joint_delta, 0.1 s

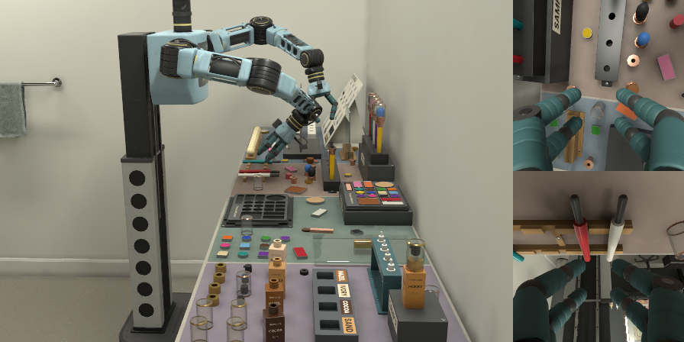R joints 83 14 -113 77 127 -87 144, 328 -42 909, -69 -1 -72, 2 -100 0, 27, tips 19 -21 131, 19 22 131, -19 21 131, -19 -22 131. L joints 108 40 -119 98 99 -53 57, 539 127 1003, 21 -23 -95, -98 -8 -20, 36, tips 19 26 131, 19 -26 131, -19 -26 131, -19 27 131. Torso joints 761. Base. Camera 450 -2092 1424, -7 96 -27, 100 7 -2

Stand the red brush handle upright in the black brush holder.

R480454505444501495496501t500500500i500500500m500501500r500500500 L521540503469518422321501i500500500m500499500r500500500 B500500500
